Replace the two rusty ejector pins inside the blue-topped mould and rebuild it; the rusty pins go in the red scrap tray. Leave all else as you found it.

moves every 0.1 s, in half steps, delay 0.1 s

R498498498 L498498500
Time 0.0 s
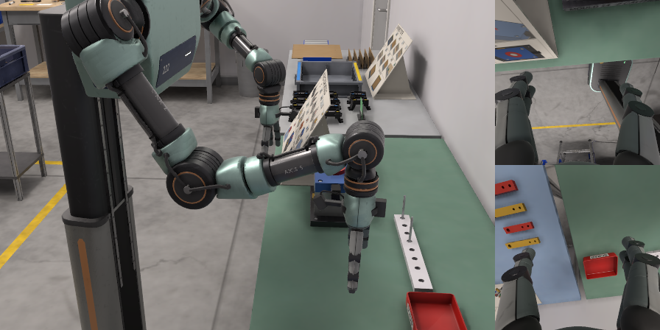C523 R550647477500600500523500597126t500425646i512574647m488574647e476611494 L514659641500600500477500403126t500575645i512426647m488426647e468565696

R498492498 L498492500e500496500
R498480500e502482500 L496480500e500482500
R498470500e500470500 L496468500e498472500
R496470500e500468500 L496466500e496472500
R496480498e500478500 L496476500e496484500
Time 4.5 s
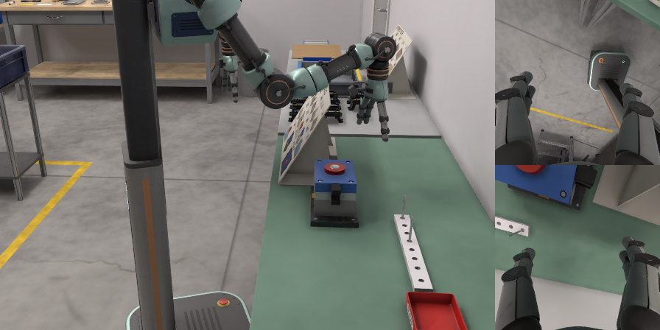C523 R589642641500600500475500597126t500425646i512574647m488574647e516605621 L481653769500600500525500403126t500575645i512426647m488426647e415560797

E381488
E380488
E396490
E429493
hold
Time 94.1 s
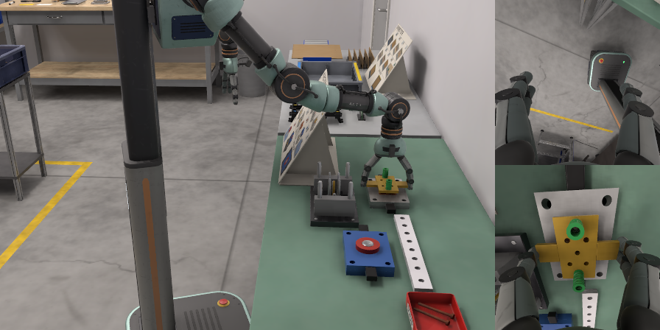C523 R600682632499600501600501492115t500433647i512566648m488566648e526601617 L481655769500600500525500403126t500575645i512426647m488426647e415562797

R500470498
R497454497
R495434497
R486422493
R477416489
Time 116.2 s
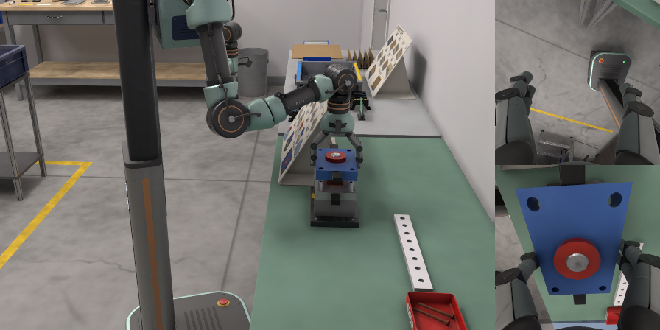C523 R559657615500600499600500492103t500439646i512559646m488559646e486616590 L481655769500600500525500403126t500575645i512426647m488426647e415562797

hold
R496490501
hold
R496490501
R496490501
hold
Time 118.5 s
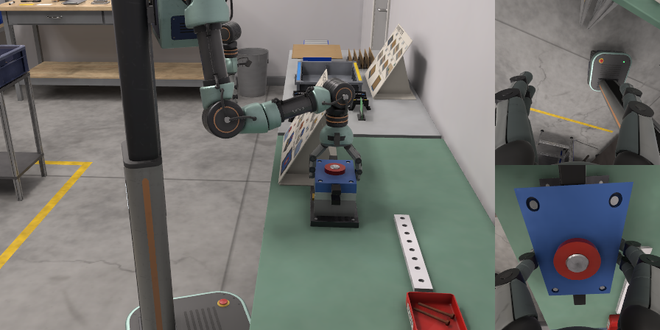C523 R559666615501600499600499492107t500437645i512561646m488561646e483616592 L481655769500600500525500403126t500575645i512426647m488426647e415562797

R496500499t500497500i500504500m500504500
Rt500494500i500507500m500507500
Rt500496500i500505500m500505500
R498498499
R500498498
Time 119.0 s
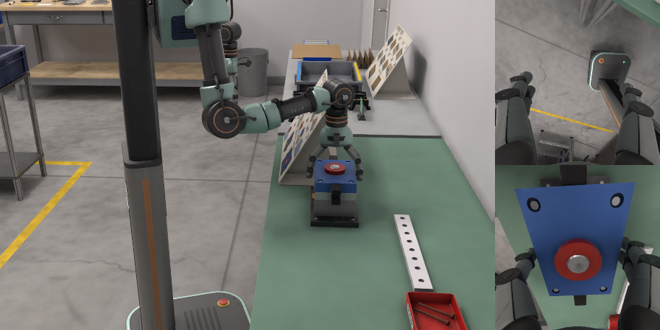C523 R559666615501600499600499492121t500430645i512569646m488568646e483617592 L481655769500600500525500403126t500575645i512426647m488426647e415562797

R501498496
hold
Rt500501500
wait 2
R498488499
R498478499
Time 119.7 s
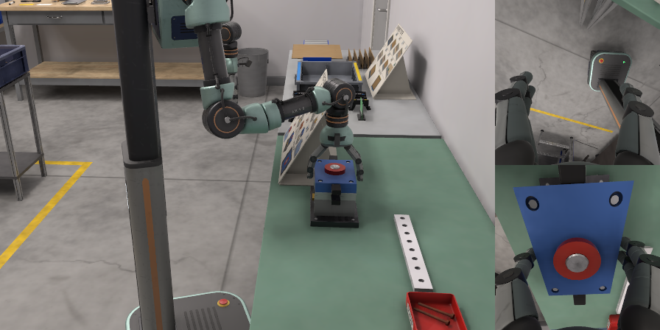C523 R559666614500600499600499492120t500431645i512569646m488568646e483616592 L481655769500600500525500403126t500575645i512426647m488426647e415562797

R498466499
R499458496
R499452488
R498446476
R499446455
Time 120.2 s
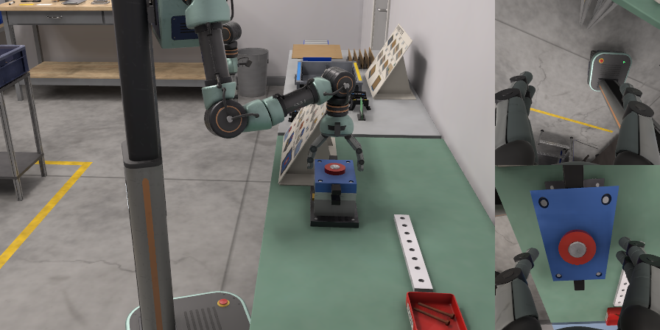C523 R559657614501600499600499492120t500431645i512569646m488568646e485615588 L481655769500600500525500403126t500575645i512426647m488426647e415562797

R501450438
R502456435
R502462444
R500472461
R499482478
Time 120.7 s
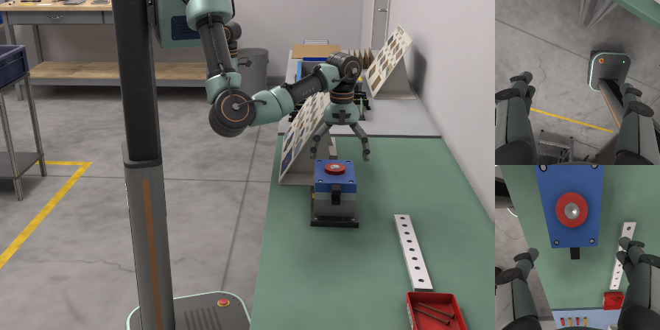C523 R560645600501600499600499492120t500431645i512569646m488568646e490603565 L481655769500600500525500403126t500575645i512426647m488426647e415562797

R498490490
hold
hold
hold
hold
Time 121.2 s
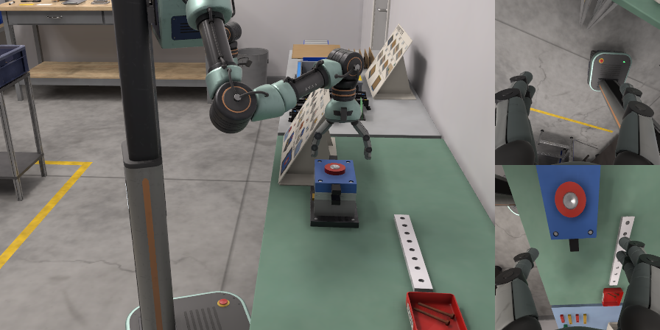C523 R560642597500600499600500492120t500431645i512569646m488568646e491599560 L481655769500600500525500403126t500575645i512426647m488426647e415562797

hold
hold
hold
hold
hold
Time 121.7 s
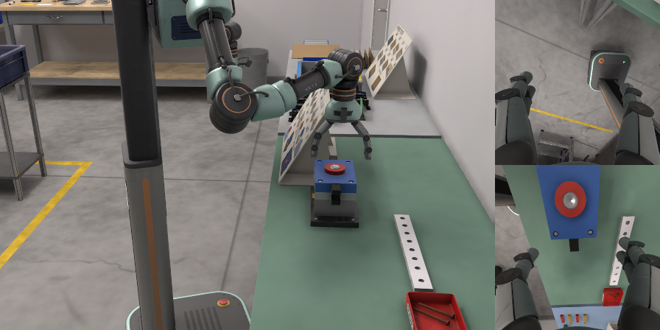C523 R560642597500600499600500492120t500431645i512569646m488568646e491599560 L481655769500600500525500403126t500575645i512426647m488426647e415562797

hold
hold
hold
hold
hold
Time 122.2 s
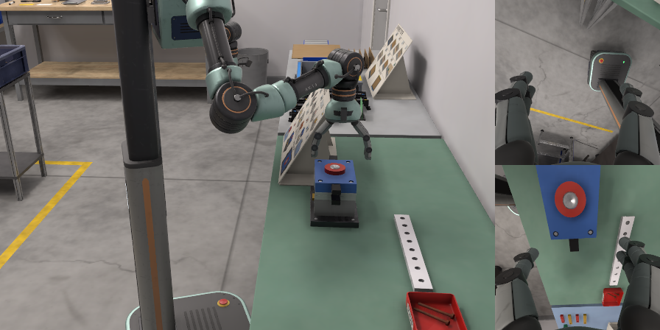C523 R560642597500600499600500492120t500431645i512569646m488568646e491599560 L481655769500600500525500403126t500575645i512426647m488426647e415562797

done
